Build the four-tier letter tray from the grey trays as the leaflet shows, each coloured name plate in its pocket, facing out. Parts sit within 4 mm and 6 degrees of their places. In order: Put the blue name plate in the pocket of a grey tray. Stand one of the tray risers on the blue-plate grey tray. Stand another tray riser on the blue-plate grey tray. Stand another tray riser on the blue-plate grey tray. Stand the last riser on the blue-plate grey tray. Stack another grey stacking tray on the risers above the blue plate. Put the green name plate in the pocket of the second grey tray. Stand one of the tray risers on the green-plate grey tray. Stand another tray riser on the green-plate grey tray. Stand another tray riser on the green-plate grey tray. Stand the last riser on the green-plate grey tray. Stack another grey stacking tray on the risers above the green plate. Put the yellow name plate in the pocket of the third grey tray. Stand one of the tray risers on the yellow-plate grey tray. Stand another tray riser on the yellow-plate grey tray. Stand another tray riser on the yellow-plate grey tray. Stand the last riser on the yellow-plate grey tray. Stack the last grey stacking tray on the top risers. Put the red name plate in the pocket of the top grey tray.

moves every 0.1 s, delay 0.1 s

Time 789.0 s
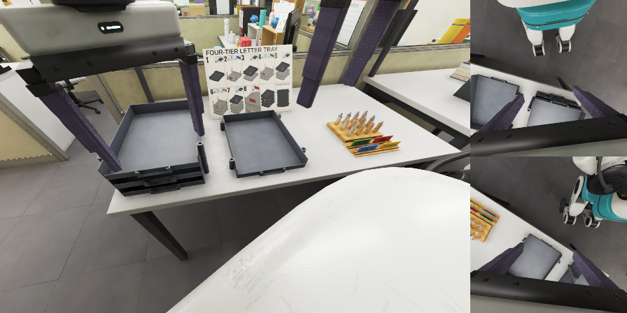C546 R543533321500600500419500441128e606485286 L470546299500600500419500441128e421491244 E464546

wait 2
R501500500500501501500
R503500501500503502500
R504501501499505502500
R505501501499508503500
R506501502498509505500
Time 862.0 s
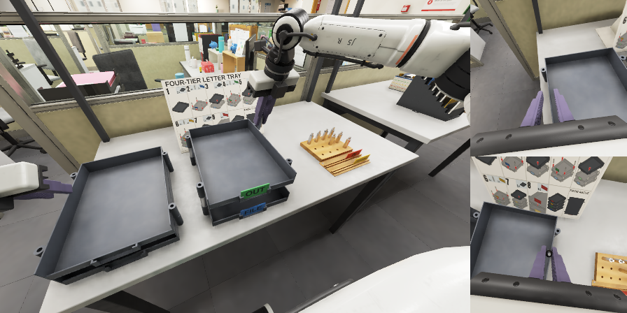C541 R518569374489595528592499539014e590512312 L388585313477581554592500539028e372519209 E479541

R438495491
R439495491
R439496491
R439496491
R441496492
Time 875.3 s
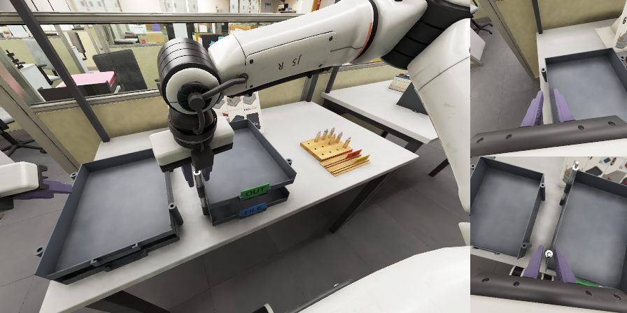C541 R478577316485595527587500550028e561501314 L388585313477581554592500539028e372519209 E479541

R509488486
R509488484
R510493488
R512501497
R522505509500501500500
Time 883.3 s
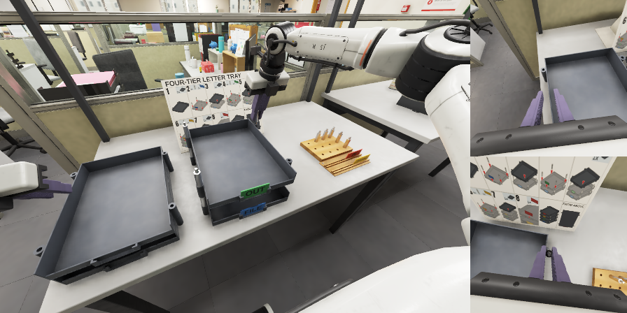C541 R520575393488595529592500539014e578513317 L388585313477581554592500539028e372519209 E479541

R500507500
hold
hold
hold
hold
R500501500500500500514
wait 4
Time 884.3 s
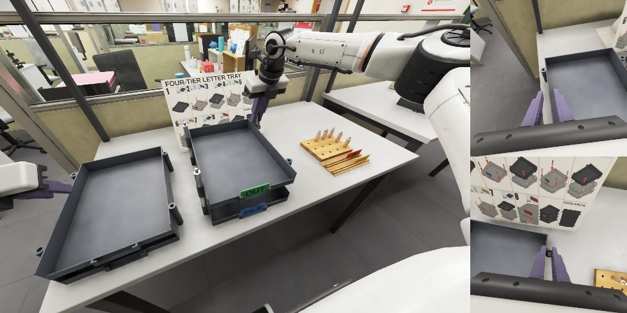C541 R520577393488595529592500539018e579514317 L388585313477581554592500539028e372519209 E479541

hold
R501496497
R504492491
R508488485
R512486483
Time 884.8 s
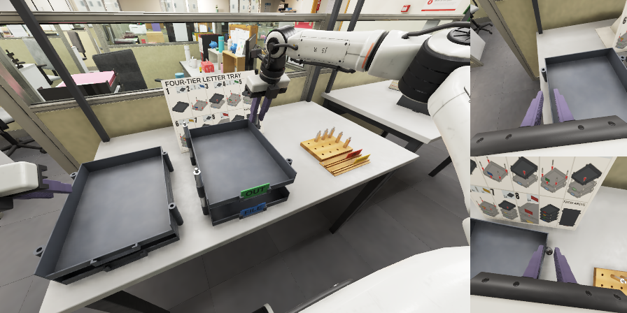C541 R521575391488595529592500539028e581514316 L388585313477581554592500539028e372519209 E479541

R519491489
R528502499
R539511508e521506493
R549515512
R554516514
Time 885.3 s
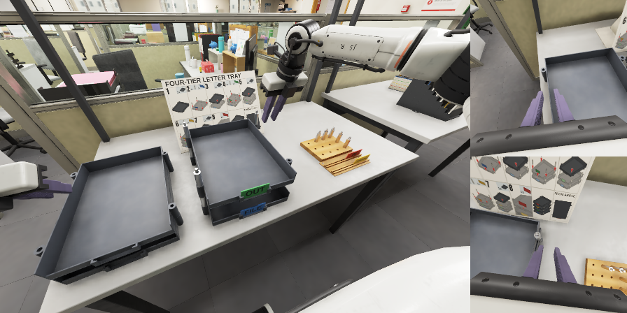C541 R534574388488595529592500539028e592514312 L388585313477581554592500539028e372519209 E479541

R555518515
R555518515
R555517514
R555517514
R555517515
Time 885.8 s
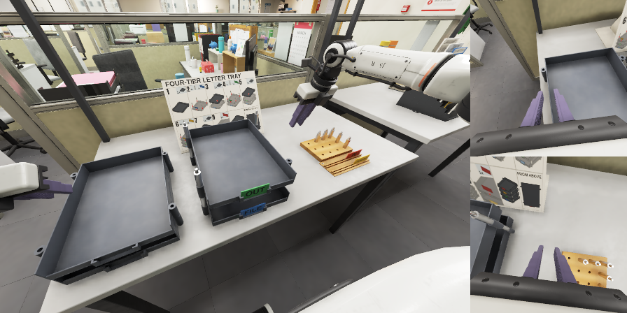C541 R565584396487595529592501539028e603522308 L388585313477581554592500539028e372519209 E479541

R552516514
R546515512500500499500
R535517510
R522523507
R511526503e498507503
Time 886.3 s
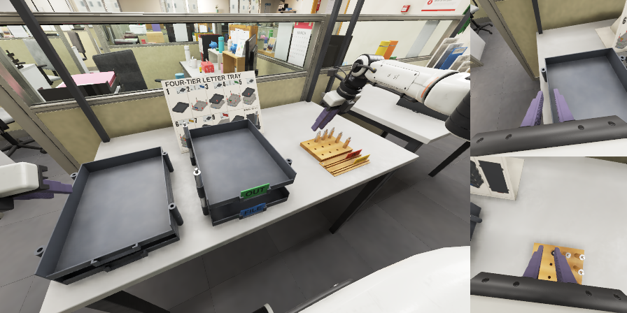C541 R591593403487595528592501540028e604529309 L388585313477581554592500539028e372519209 E479541

R503526501
R500521500
R500515500
R500509500
hold
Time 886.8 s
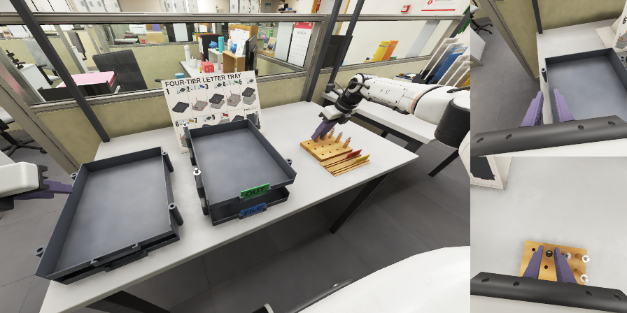C541 R594605404488595528592500539028e603533310 L388585313477581554592500539028e372519209 E479541

hold
hold
hold
hold
R500500500500500500472
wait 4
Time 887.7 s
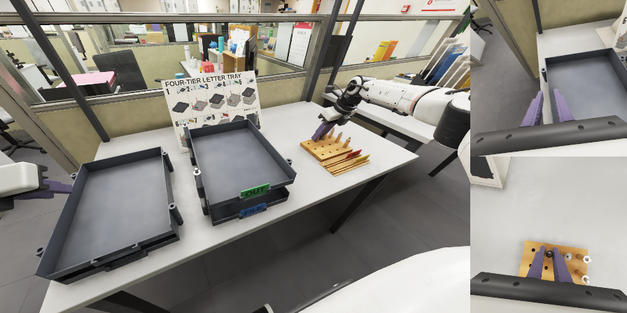C541 R594606404488595529592500539015e603533310 L388585313477581554592500539028e372519209 E479541

hold
R500496500
R500490500
R496485494
R488484484
R479482472
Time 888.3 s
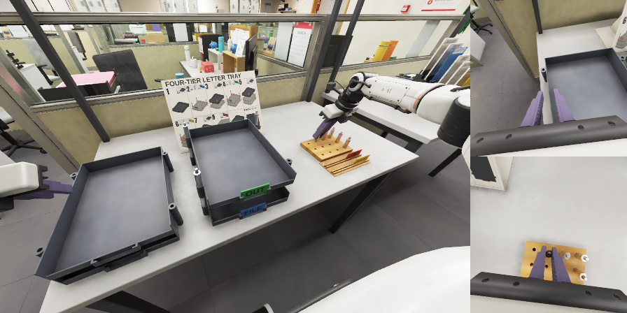C541 R593602403488595529592500539014e604531309 L388585313477581554592500539028e372519209 E479541

R471479462
R466476455
R465475452
R465475452
R464476453
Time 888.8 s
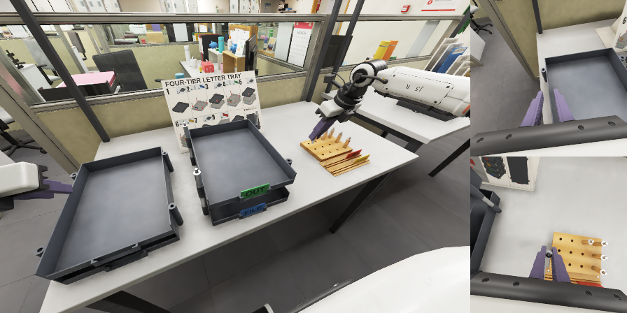C541 R577590382488595530592499539014e619528295 L388585313477581554592500539028e372519209 E479541

R464476453
R464476452
R464475452e501493497
R465475452e498488500
R466476455e495487504
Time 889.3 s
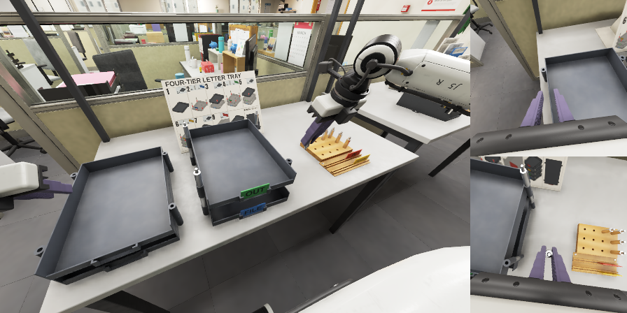C541 R558577356488595530592499539014e623528289 L388585313477581554592500539028e372519209 E479541

R469479460e493485506
R476486468
R483495477
R489504487
R495510495
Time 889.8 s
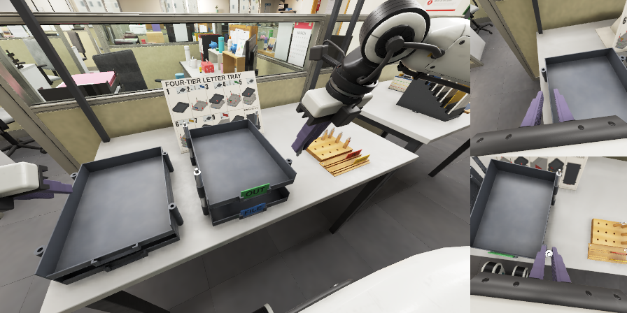C541 R544568336488595529592499539014e620521291 L388585313477581554592500539028e372519210 E479541

R499510498
hold
R500501500
hold
hold
hold
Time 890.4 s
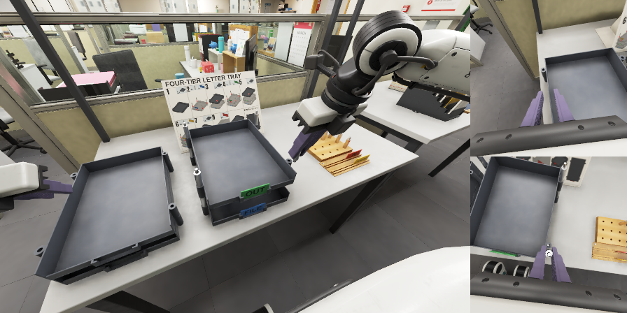C541 R542571335488595528592500539014e620522292 L388585313477581554592500539028e372519209 E479541

R498501507 L500509500
R496501513 L500519500500499500500
R496503512 L500525500
R498505507 L501526499e497514502
R499507503 L501520499
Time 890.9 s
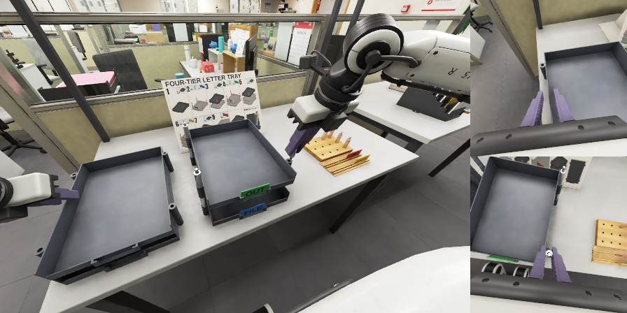C541 R541572339488595528592500539014e618521293 L388594313477581553592500540028e371521211 E479541

R499507501 L500513500
R500509500
R500511499 L500502500
R500512499
hold
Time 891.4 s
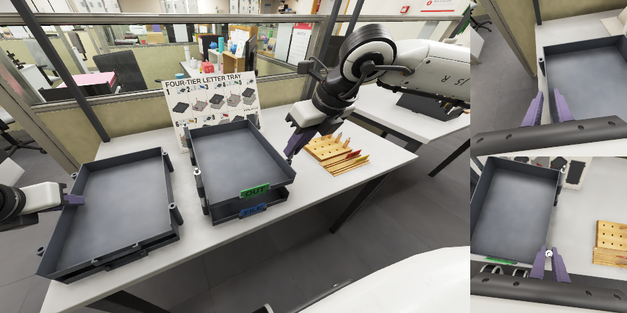C541 R541574340488595530592499539014e618522294 L388598313477581554592500540028e371525212 E479541

hold
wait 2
R501509500
R501506500
R500500500
R501494499
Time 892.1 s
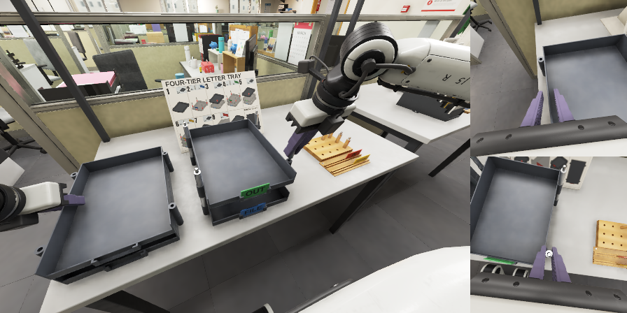C541 R541574340488595529592500539014e618522294 L388598313477581554592500540028e371525212 E479541

R503487495e502494496
R504484490
R504490490
R504497492
R502503496
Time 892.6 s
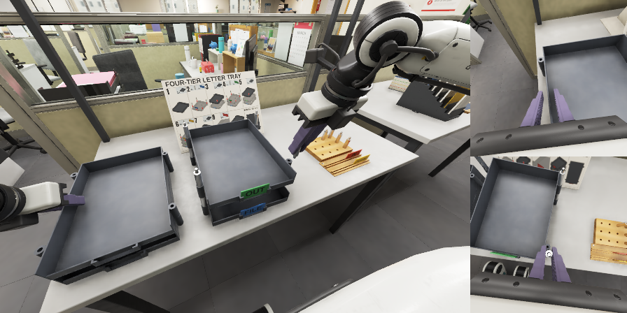C541 R542569336488595529592500539014e619521292 L388598313477581554592500540028e371525212 E479541

R500508498
R500507500
hold
R500500500
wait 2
R496501506
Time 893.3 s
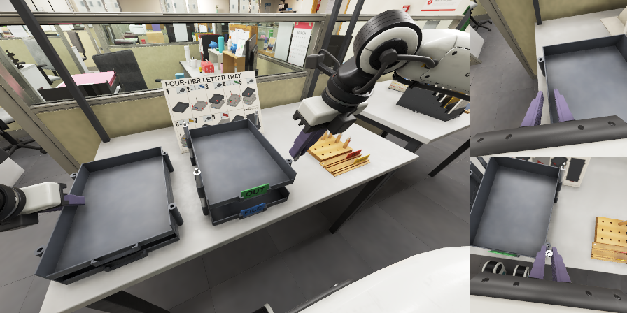C541 R543571335488595528592500539014e620522291 L388599313477581554592500540028e371525212 E479541

R493502512
R494504510
R497506506
R499507502
R500508501
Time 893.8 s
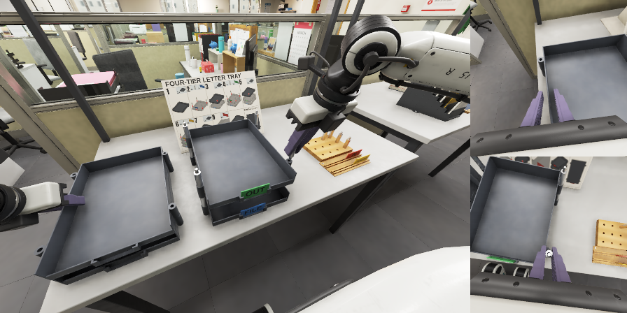C541 R540573339488595528592500539014e618521294 L388599313477581554592500540028e371525212 E479541

R500509500
R500510500
R500507500
hold
hold
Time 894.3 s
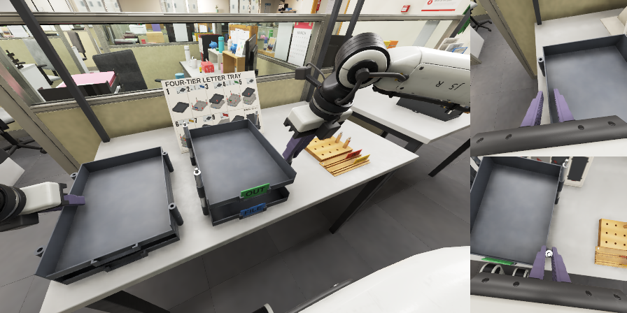C541 R540577339488595529592500539014e618522294 L388599313477581554592500540028e371525212 E479541

hold
hold
R500501500500500500514 L500500500500500500472
hold
hold
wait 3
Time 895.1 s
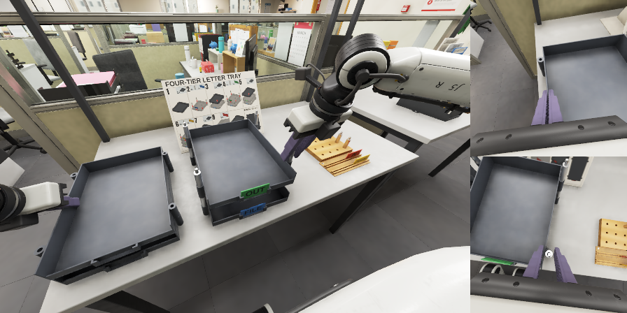C541 R540577339488595529592500539028e618522294 L388599313477581554592500539003e371525212 E479541

R501498498 L500496500
R502495495 L500489500500499500500
R504491490 L502477501
R507488485 L506466503
R510488486500498500500 L508458503
R512492491499496499500 L508455504502501498500
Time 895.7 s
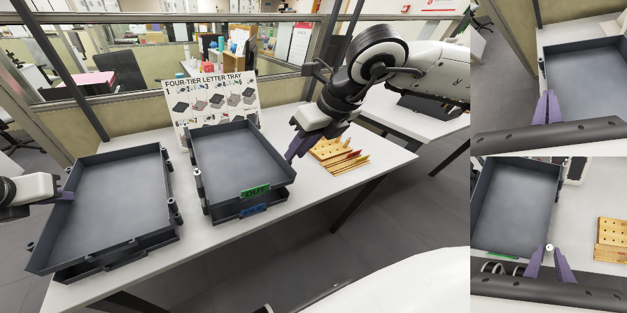C541 R542574335488595529592500539028e620523291 L389590313476581553592502540003e371522212 E479541

R517499499499493498500 L509455505e504484499
R523505507499488498500 L510455505e506481503
R530509513498484497500 L514456506501500499500e507481507
R535512517498481496500 L519459508e509481512
R538512518499480495500 L525465511e511480516
